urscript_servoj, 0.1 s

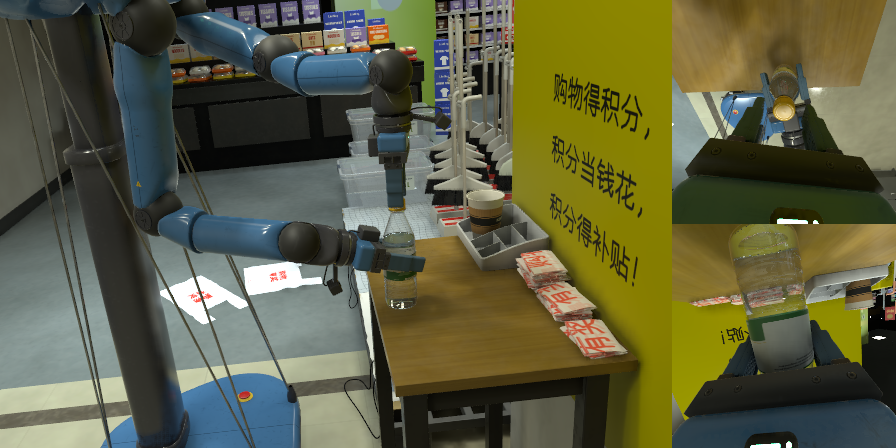R joints 28 -14 104 63 -43 -69, 523 -299 111, 93 19 -31, -20 98 0, 65. L joints -51 69 25 0 -94 -142, 503 -304 240, 0 1 -100, -23 -97 0, 54. Torso joints 665. Camera 359 -1382 596, 2 94 -35, 99 -6 -9
servoj([0.4906, -0.2441, 1.8160, 1.0941, -0.7490, -1.2069]) # right
rq_move(78) # right
servoj([-0.8883, 1.1988, 0.4319, -0.0012, -1.6366, -2.4808]) # left
rq_move(110) # left
set_torso([0.665])

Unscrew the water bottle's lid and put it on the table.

servoj([0.4910, -0.2455, 1.8197, 1.0919, -0.7506, -1.2044]) # right
rq_move(89) # right
servoj([-0.8888, 1.1894, 0.4431, -0.0015, -1.6364, -2.4801]) # left
rq_move(137) # left
